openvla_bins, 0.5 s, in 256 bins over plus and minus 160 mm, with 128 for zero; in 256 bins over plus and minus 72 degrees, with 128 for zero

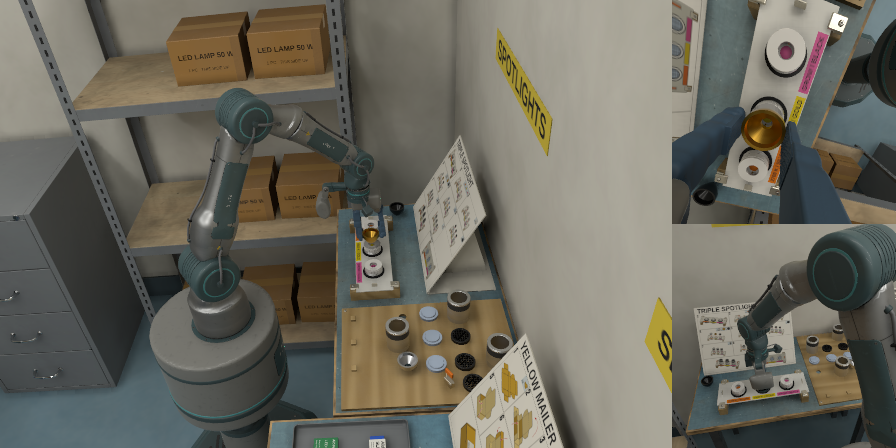R 78 31 1766, 9 80 59, -100 7 6, 48. Base. Camera 1183, -10 -80 -60

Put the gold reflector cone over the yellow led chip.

130 135 133 128 128 128 126 128 128 128
